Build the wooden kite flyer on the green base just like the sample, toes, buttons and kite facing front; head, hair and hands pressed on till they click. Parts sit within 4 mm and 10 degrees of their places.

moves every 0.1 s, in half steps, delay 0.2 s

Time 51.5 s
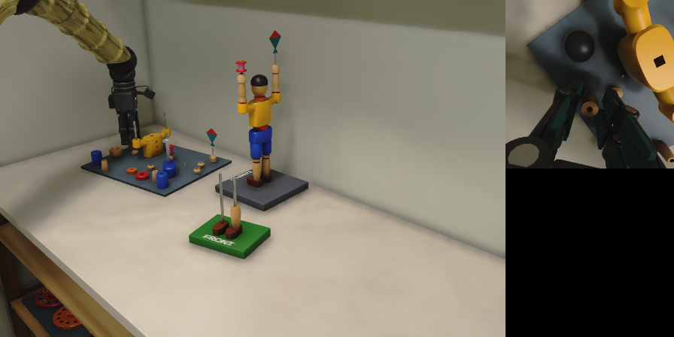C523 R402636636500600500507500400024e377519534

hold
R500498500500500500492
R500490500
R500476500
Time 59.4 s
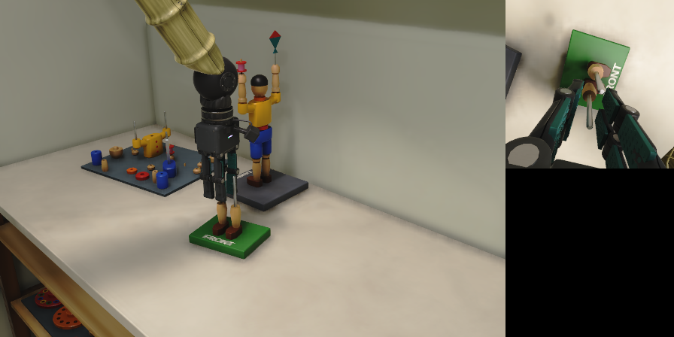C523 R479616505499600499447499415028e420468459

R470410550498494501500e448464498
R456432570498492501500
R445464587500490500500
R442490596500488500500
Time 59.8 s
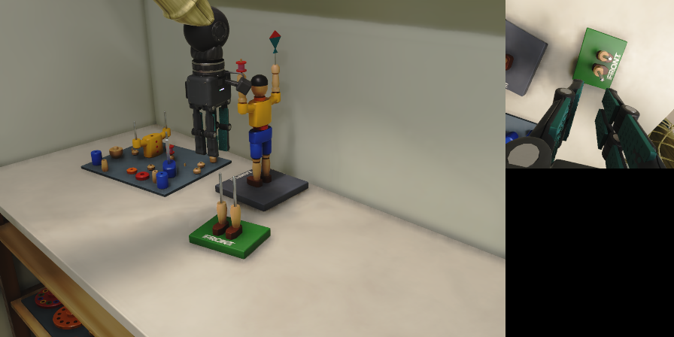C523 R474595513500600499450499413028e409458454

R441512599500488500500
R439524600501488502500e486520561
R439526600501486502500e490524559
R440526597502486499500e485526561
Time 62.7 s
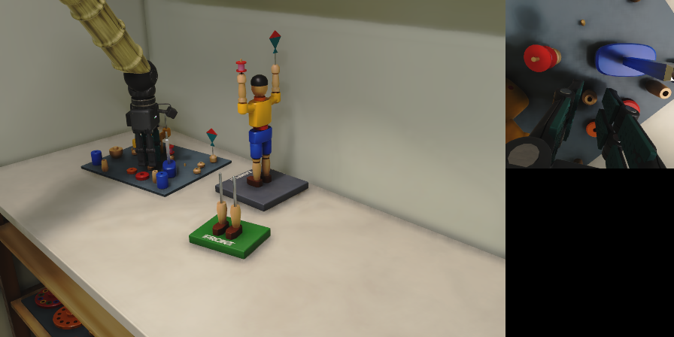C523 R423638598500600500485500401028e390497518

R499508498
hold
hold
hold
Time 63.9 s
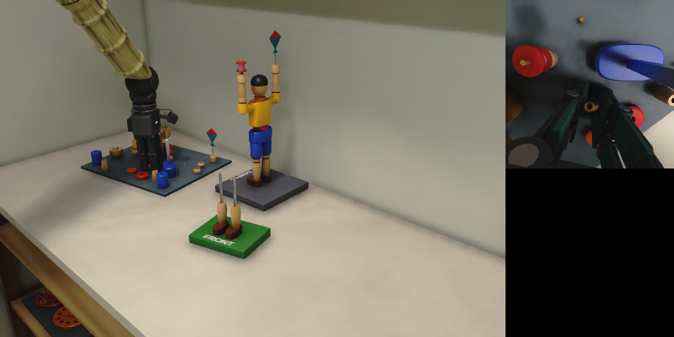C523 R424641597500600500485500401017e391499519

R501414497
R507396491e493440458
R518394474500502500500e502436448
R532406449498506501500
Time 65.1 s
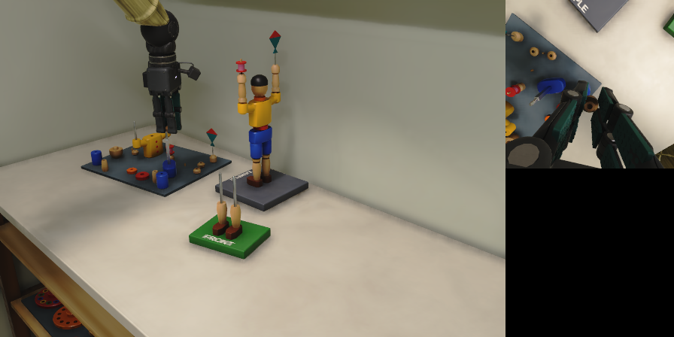C523 R446603562500600501474501404017e396468487

R565490399497510499500
R565488399500510500500
R565490401500510500500
R567490400497510499500
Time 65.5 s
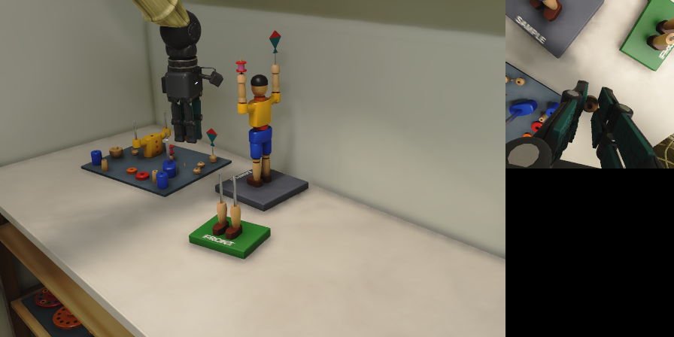C523 R461601540500600500467500406017e404463472

R565490401497510499500
R563490401497508499500e529494436
R559490407499508498500e526496439
R551492421500508500500
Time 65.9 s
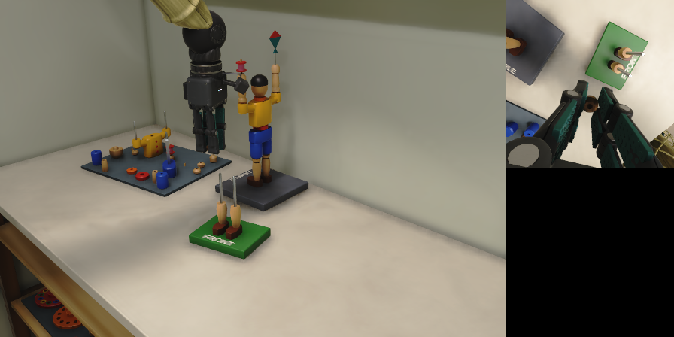C523 R475599517500600500460500408017e410460458

R536496444498506501500
R522502466
R511510485
R502516495
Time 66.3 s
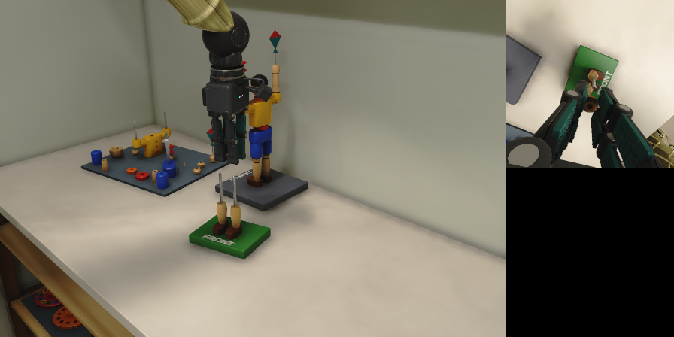C523 R485598501499600500455500411017e416460446

R500516500
R498510501
hold
hold
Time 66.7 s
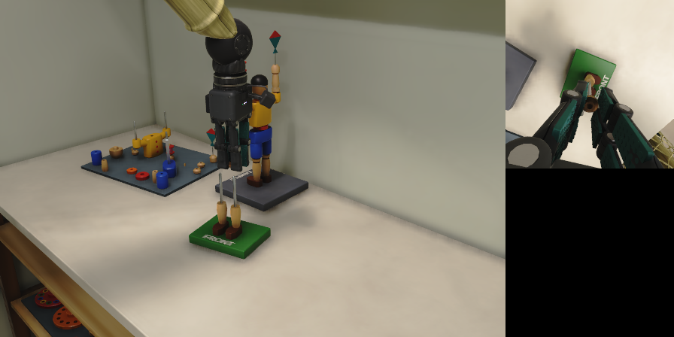C523 R486601500500600500455499411017e417461447

hold
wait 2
R500506500
R500514500
R501516502
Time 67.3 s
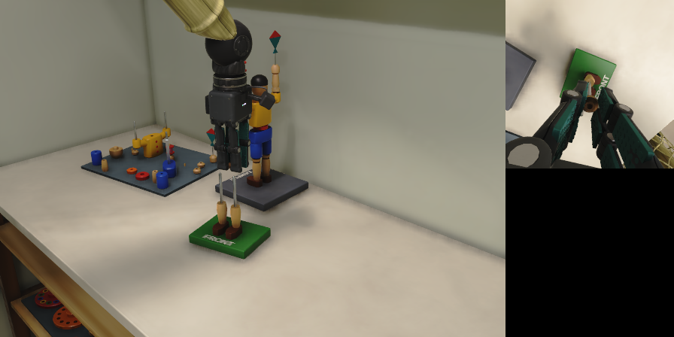C523 R486602500500600500455500411017e417461447

R501514502
R498512501
R497510499
R497514499
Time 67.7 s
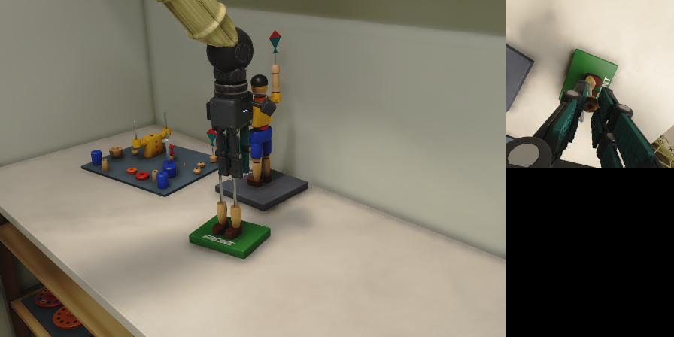C523 R486605500499600500455499411017e419463448

R498516501
R500510500
R500502500
hold
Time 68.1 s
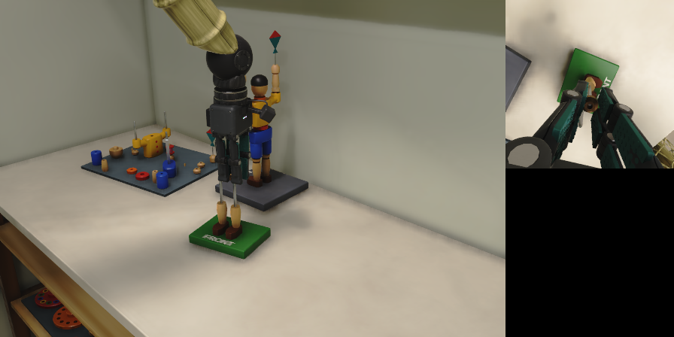C523 R486608500499600500455499411017e420464450

hold
hold
R498520501
R498542501
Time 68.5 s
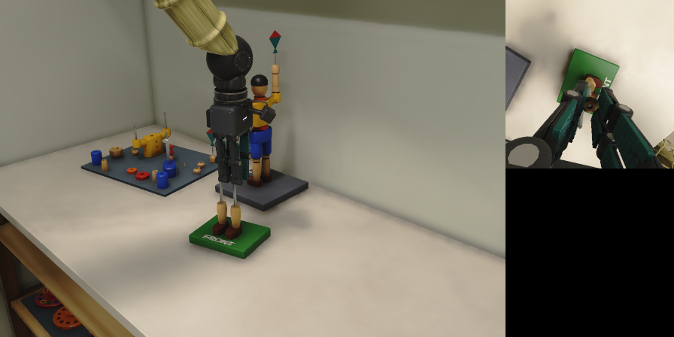C523 R486608500500600500455500411017e420464450

R500556500e526526514
R500554500e526528512
R498538501e517520511
R498522501e511512507
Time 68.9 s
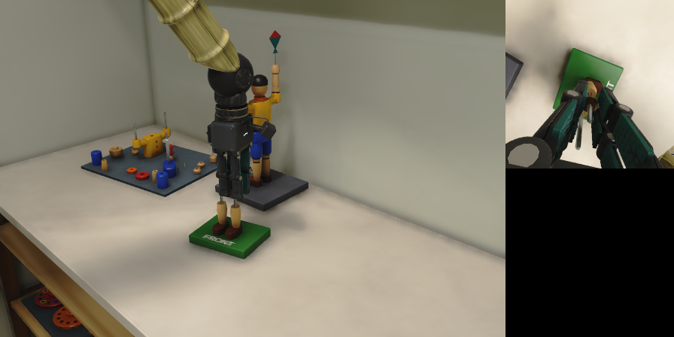C523 R486618500499600499455499411017e424468452

R498508501
R497502499500502500510
hold
hold
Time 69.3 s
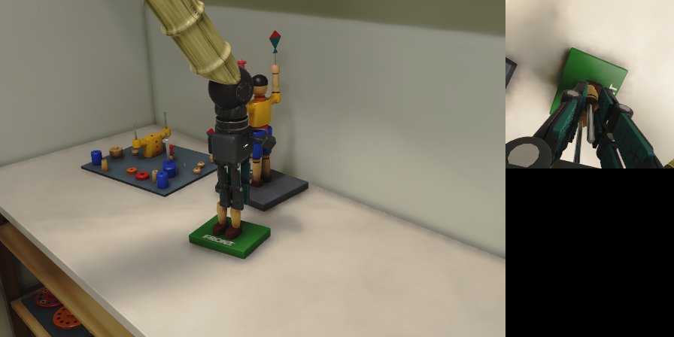C523 R486622500500600500455500411017e427472454

hold
hold
R500500500
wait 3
R498476501
R498452501
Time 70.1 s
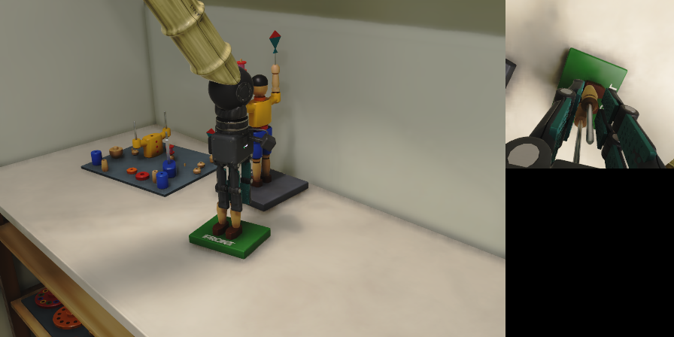C523 R486623500499600500455499411027e427472454

R498428501
R499418503499498498500
R495424515500492500500
R489444528500484500500e482480481
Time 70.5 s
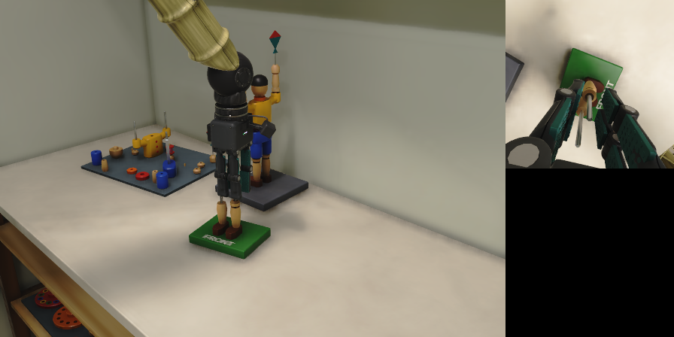C523 R486613500500600500455500411027e422467451

R483476547500472500500
R478502566500462500500
R471524588500452500500
R465536601500444500500
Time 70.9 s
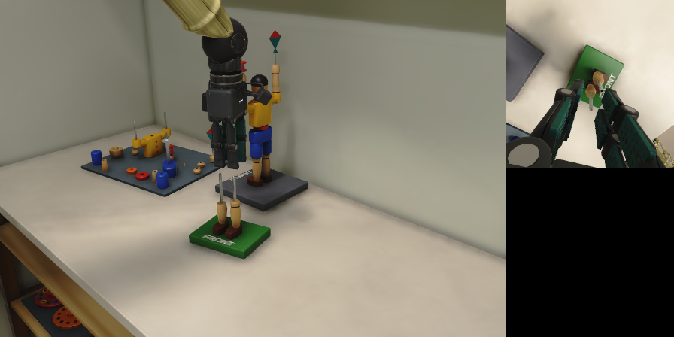C523 R484601506500600500467500406027e418462448

R463542606500440500500
R464544608501438502500
R462544608503436501500e531554548
R462544608502436499500e528556551
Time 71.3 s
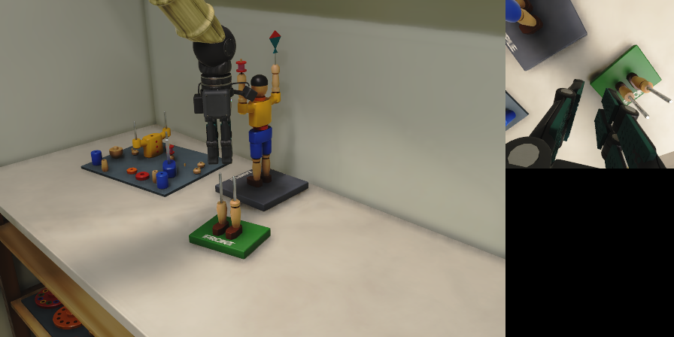C523 R477608527500600499507499400027e422469459

R462544608502438499500
R460544609503438501500
R462544608503438501500
R464544608503438501500
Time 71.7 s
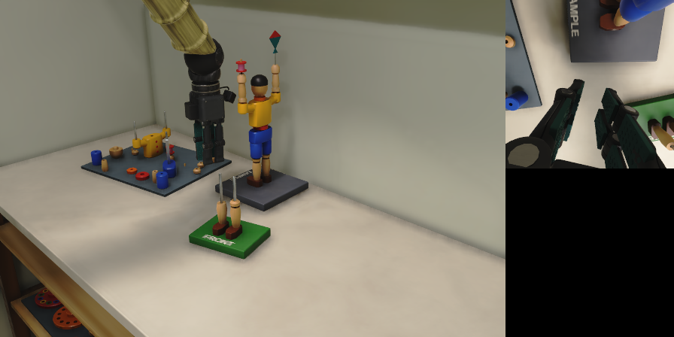C523 R469618551500600499553499415027e428482471

R463544606502440499500
R464542599502442499500
R471532581504454499500
R479524559503466501500
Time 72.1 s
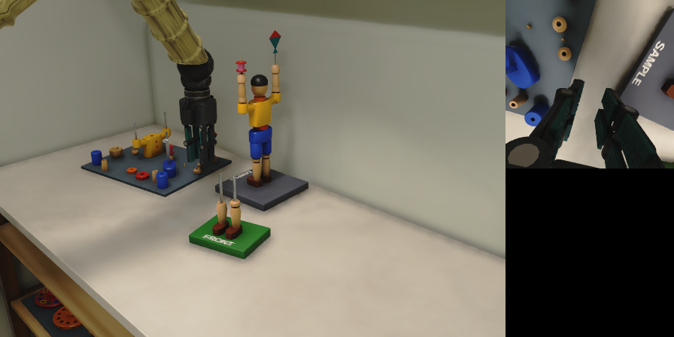C523 R461628575500600499586499448027e430497486

R489520532503480501500
R495520515502492499500
R498514505
R498506501
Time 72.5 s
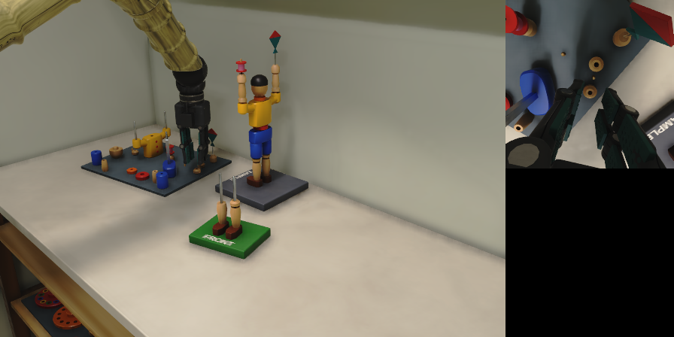C523 R456634589500600499596500473027e430507495

hold
R500500500
hold
R500500500
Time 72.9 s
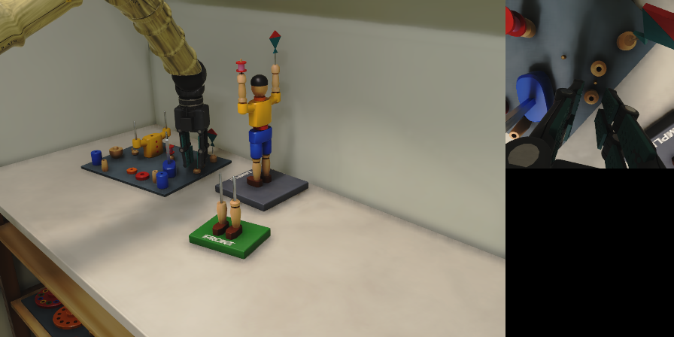C523 R456636589500600500597500474027e429508496

R500500500
R501510497e509510496
R503520497e510514498
R504524499
R500520500
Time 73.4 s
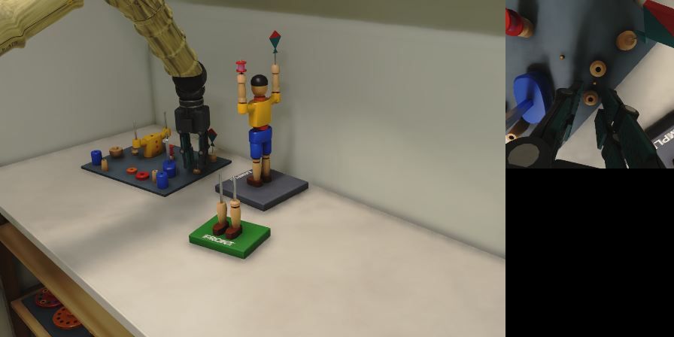C523 R456638589500600500597500474027e430509495

R497514499
R498508501
hold
hold
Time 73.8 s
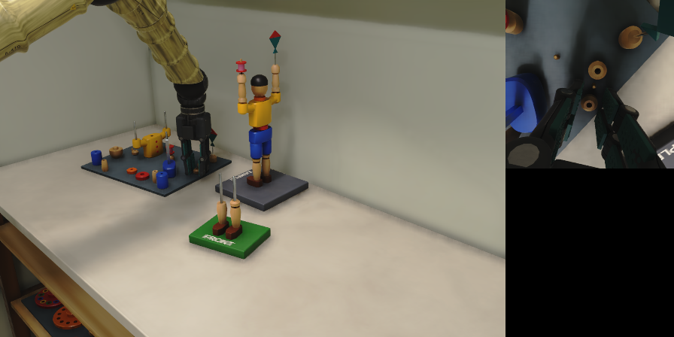C523 R457642589500600500597500474027e431512496

hold
R497498499500498500483
hold
R500500500
hold
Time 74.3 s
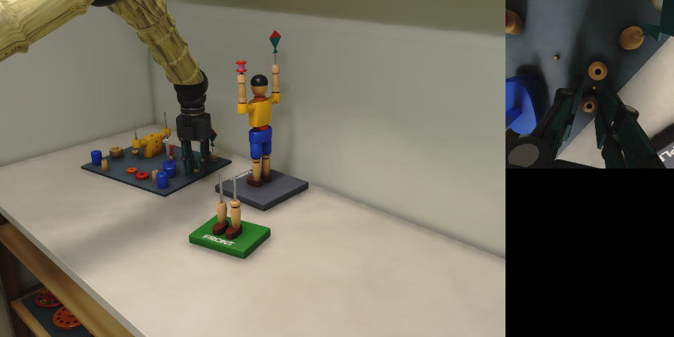C523 R456642589500600500597500475026e431512497

R500496500
R500484500500500500493
R499466498
R501444491500498500500
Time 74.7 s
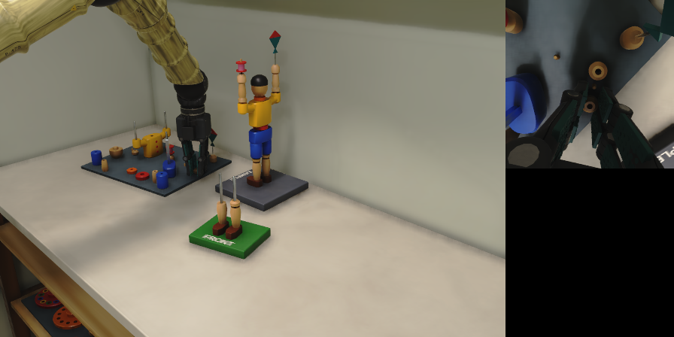C523 R457642589500600500597500475016e431512497

R505426479500492500500
R513418455500480500500
R518424429500470500500e528444415
R523440408498462501500e540454397
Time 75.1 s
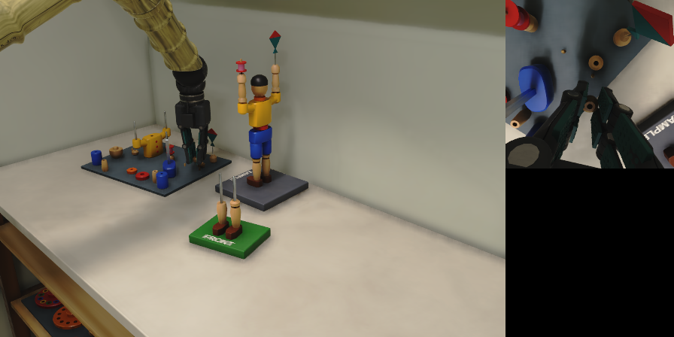C523 R457631587500600500597500478016e431504492

R529456395498454501500e542464390
R529464391499452503500
R529464389498452501500
R530464386498452501500
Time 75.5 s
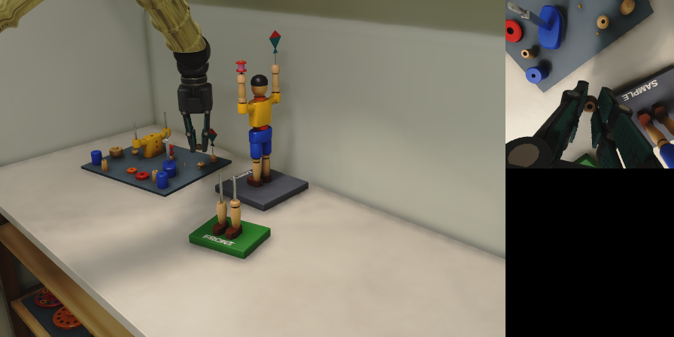C523 R462617568501600501600499506016e438493470

R530464386498450501500
R530464386498450501500e534498368
R530464386498452501500e529506367
R530466386498452501500e521512368
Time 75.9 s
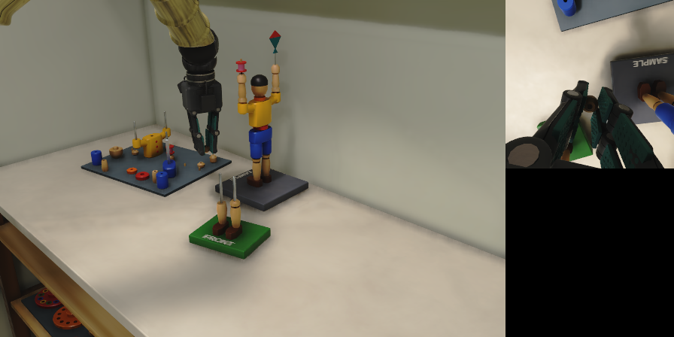C523 R469609543500600501591499542016e445488442

R529466391497452499500e515518370
R524470405497458499500
R520478422498466501500
R514490448498476501500
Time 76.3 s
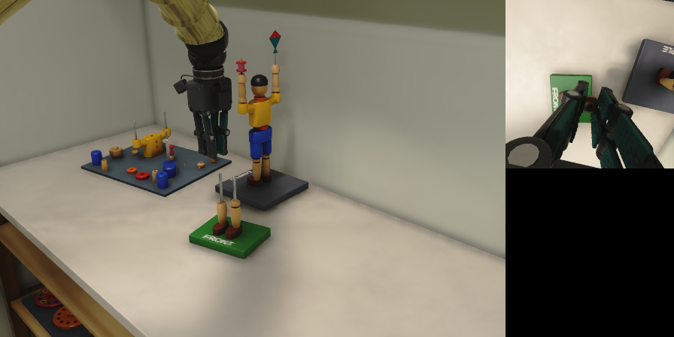C523 R475601518500600501570499572016e450491412

R508502469497486499500
R503512486
R501516497
R500512500
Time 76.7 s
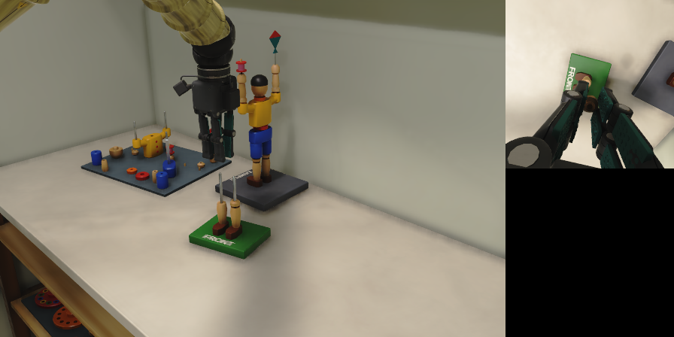C523 R479599505500600501555499584016e451495397

R500508500
hold
hold
hold
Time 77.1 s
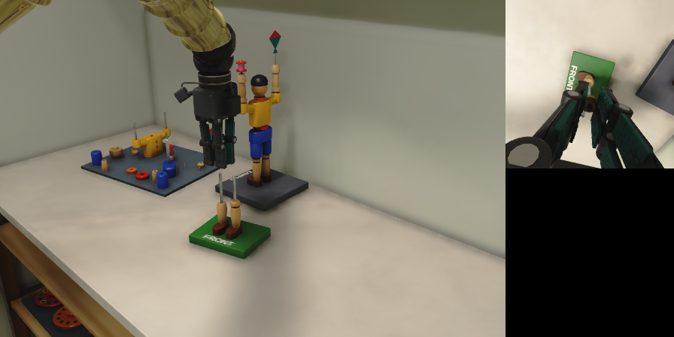C523 R479601505500600500554500584016e452495398

hold
R498498501
R496498501
hold
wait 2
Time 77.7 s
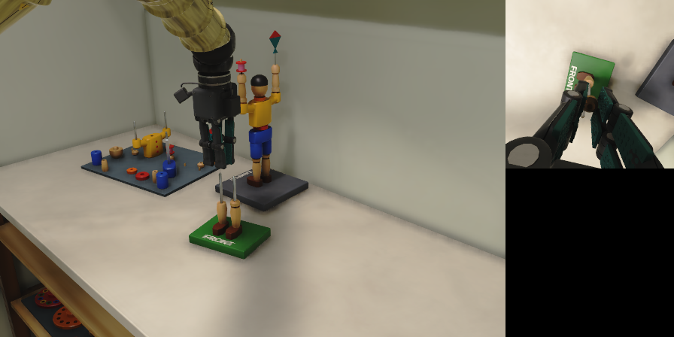C523 R479601505500600500554500584016e451495398

R500506500
R499514498
R501516497e507512497
R501512497
R499512498
